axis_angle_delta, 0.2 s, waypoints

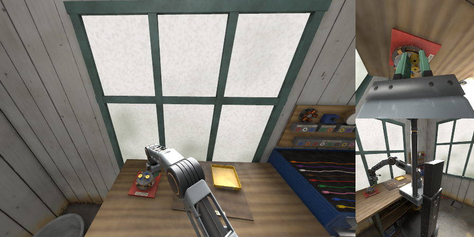R 544 333 111, 0 0 -100, -90 -43 -1, 23. Base. Camera 32 170 771, 89 3 -46, 4 -100 0

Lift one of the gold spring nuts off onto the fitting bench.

position: -1.0 -2.3 -2.0; rotation: 0.00 0.00 -1.00 30.5; gripper: 0.0
base: 0.0 0.0 0.0
